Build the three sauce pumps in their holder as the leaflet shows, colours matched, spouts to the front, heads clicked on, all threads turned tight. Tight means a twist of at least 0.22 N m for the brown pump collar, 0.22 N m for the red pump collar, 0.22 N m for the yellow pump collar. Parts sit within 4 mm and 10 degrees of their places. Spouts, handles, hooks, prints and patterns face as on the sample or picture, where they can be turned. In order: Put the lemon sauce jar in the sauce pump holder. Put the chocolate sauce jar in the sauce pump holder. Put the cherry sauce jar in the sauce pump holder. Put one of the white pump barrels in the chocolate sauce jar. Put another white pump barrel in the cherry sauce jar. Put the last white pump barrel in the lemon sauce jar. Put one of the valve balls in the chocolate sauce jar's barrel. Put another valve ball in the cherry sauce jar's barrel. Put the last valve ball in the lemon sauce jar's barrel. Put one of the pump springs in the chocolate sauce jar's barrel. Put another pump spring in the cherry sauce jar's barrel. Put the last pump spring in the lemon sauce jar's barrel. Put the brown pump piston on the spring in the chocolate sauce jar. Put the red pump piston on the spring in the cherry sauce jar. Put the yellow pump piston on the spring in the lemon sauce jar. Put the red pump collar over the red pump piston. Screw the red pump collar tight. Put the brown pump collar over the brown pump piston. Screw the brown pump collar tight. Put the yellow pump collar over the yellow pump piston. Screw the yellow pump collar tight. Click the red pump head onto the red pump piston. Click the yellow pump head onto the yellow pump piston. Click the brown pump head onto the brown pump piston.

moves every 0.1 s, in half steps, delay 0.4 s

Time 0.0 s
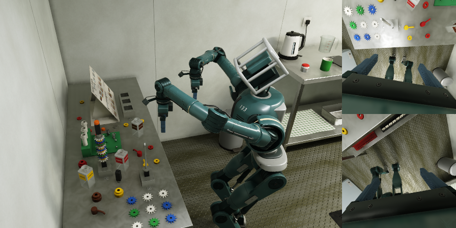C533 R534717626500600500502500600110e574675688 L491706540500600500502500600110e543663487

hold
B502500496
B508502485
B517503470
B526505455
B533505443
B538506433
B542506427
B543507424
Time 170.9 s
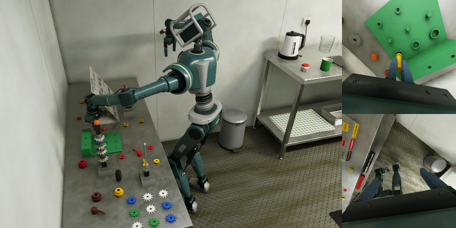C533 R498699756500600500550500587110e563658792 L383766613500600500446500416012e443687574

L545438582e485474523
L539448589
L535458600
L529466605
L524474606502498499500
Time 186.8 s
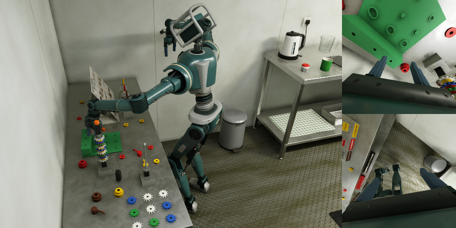C533 R498699756500600500550500587110e563659792 L383760577484597484572500430064e459686557

L486530467
L496522488
hold
hold
L500500500500498500500
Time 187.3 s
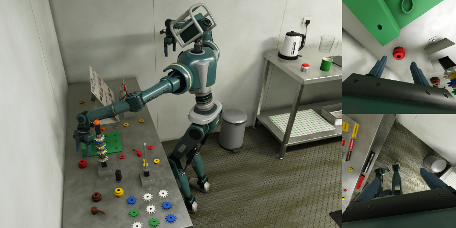C533 R498699756500600500550500587110e563659792 L375767554486597478585500447064e453687562

hold
L500500500500500500500
hold
hold
L499522498
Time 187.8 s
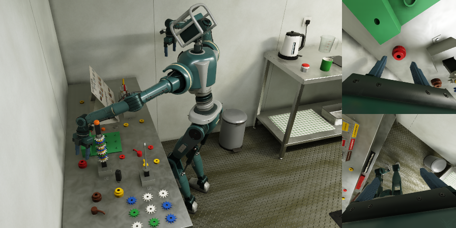C533 R498699756500600500550500587110e563658792 L375770553486597478585500448064e452688563

L497542497
L495556494
L492556491
L494546492
L495532494
L497514497
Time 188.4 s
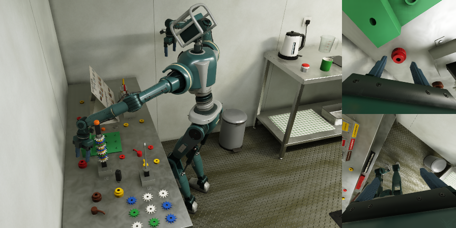C533 R498699756500600500550500587110e563658792 L374776552486597478585500448064e450689565

hold
hold
L500500500500500500476
hold
hold
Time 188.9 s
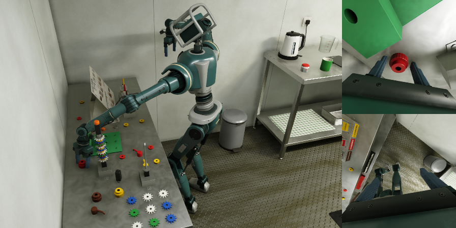C533 R498699756500600500550500587110e563658792 L373785551487597478586500448064e446695570

hold
hold
hold
L500496500
L501476502500500500490
L502452506
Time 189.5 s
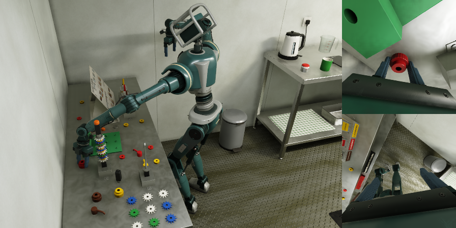C533 R498699756500600500550500587110e563658792 L373785551487597478586500448046e446695570

L508426519
L513412538
L521412560
L526426580
L531442593
L533452602
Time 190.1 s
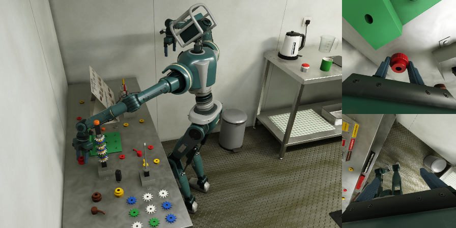C533 R498699756500600500550500587110e563658792 L374776552486597478585500448046e449690566

L533458604
L533458604
Re500500500 L534456606e484486513
L535458603e479482519
L533458604
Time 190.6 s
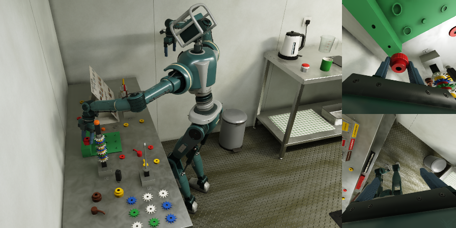C533 R498699756500600500550500587110e563658792 L380757573486596478585501448046e457685559

L534462606
L534462606
L534462606
L534464606e462476549
L534466609e460470558
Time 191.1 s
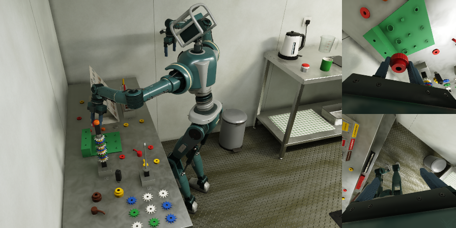C533 R498699756500600500550500587110e563658792 L389746600486596477585500448046e453682562

L536470608
L536472608
L535474610
L535476610
L535478610e471476588
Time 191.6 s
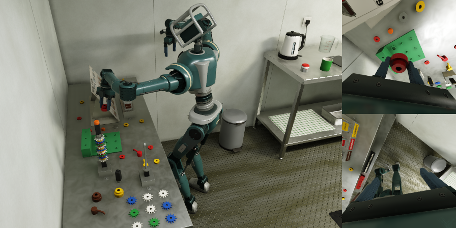C533 R498699756500600500550500587110e563659792 L398736627486596477585500448046e443677574

L537480609e476478591
L536480608e483478593
L537482609
L535482610
L535484610
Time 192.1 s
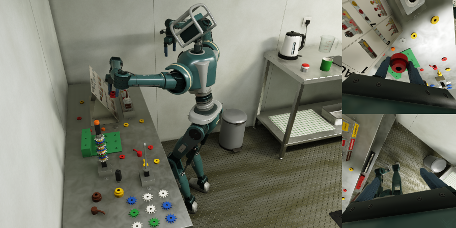C533 R498699756500600500550500587110e563658791 L407729656486596477585500448046e433671595

L535484610
L536490608
L530512594
L525538575
L514552543
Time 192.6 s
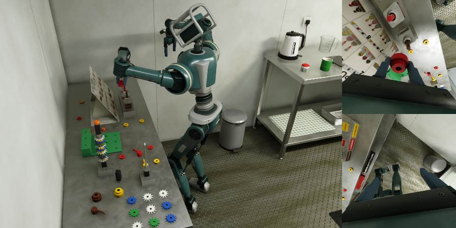C533 R498699756500600500550500587110e563659792 L417725684487596477585500448046e430667622

L505550519
L501532504
hold
hold
hold
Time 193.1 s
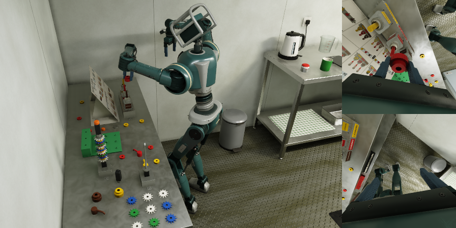C533 R498699756500600500550500587110e563659791 L424730706487596477585499448046e434670643

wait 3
L483502495
L468506492
L461516490
L467524491
L479532494501500502500
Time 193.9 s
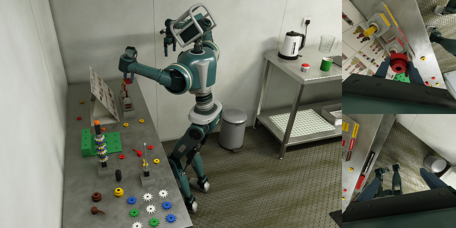C533 R498699756500600500550500587110e563659791 L424734706487597478585500448046e433672644

L493534498
L500526500
L500518500
L501514502
L500514500
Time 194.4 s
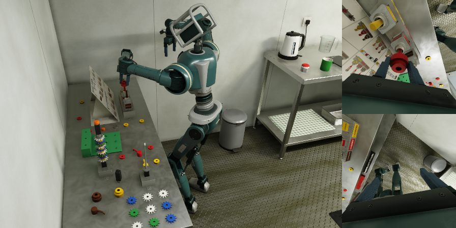C533 R498699756500600500550500587110e563659791 L416738704487597478586500448046e433675642

L500510500
hold
hold
hold
L500512500
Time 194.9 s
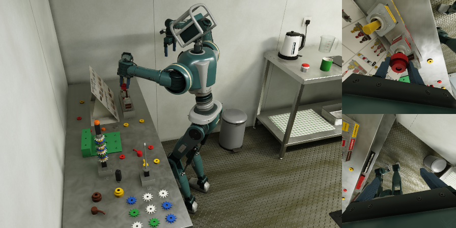C533 R498699756500600500550500587110e563659791 L416744704486597478585501448046e432678642

L502526499
L502534499
L503530500
L501524502
L500518500500500500518
hold
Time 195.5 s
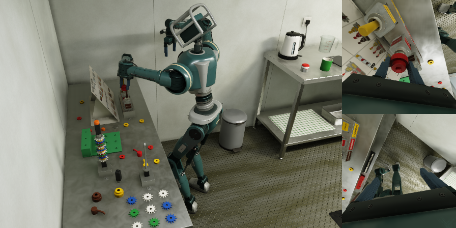C533 R498699756500600500550500587110e563659791 L416747704486597478585501448046e432680643

L500504500
hold
hold
L500500500506500495500
L500502500514500491500
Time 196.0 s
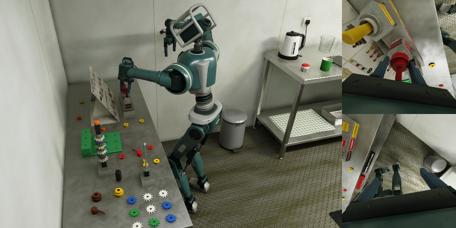C533 R498699756500600500550500587110e563659791 L417752704486597478585500448058e432682643

L501502502523500487500
L503502503527500483500
L501502502523500484500
L500502503517500489500
L501500504509500495500
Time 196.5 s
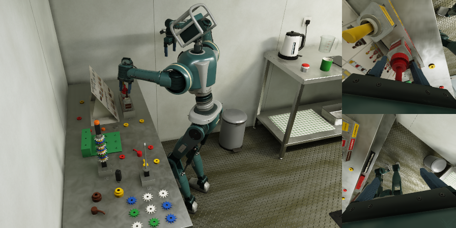C533 R498699756500600500550500587110e563659792 L417753704489598482586500448064e431683641

hold
hold
hold
hold
hold
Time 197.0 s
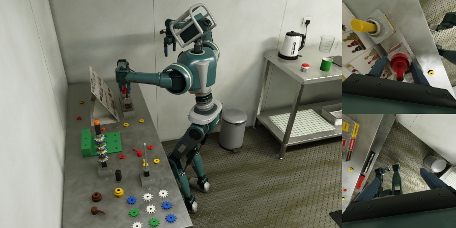C533 R498699756500600500550500587110e563659791 L417753705500600500586500448064e429685632

hold
L502502499502500499493
L503504497502500499476
L503502497500500500500
hold
L500500500
L500500500500508500500
L500500500500546500492
L499500498500588500500e499498498
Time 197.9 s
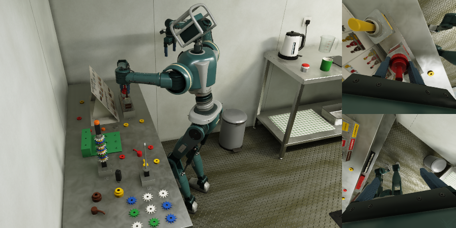C533 R498699756500600500550500587110e563659791 L417753705500600500586500448046e429685631

L499500498500610500500
L500500500498616501500
L502500499498618501500
L502500499497618500500
L500502497497618500500
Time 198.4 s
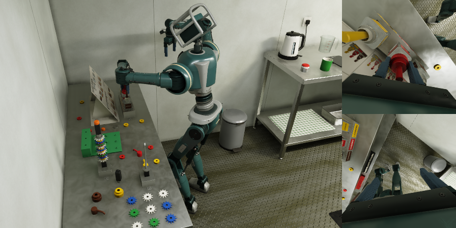C533 R498699756500600500550500587110e563659791 L417753705500600501565500424046e429685631

L502502499499616498500
L502502499499616498500
L502502499497616500500e500494503
L500502497498616501500
L499502498500616500500
